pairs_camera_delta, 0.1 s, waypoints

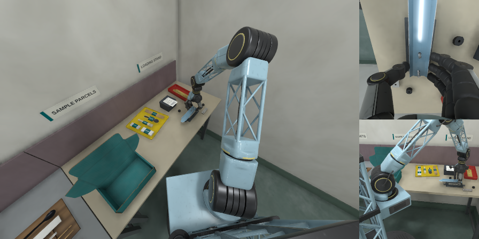R 123 -103 1070, -2 62 78, -81 -48 35, 45, tips 0 -35 176, 30 33 178, 0 33 178, -30 33 178. Camera 819, 0 -64 -77

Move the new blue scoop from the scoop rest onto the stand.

position x=+0 y=+0 z=+0 rotation rx=-0.2 ry=-0.5 rz=-0.6 grip=-15 thumb thumb_x=+0 thumb_y=+2 thumb_z=+0 index index_x=+0 index_y=-1 index_z=+0 middle middle_x=+0 middle_y=-2 middle_z=+0 ring ring_x=+0 ring_y=-1 ring_z=+0
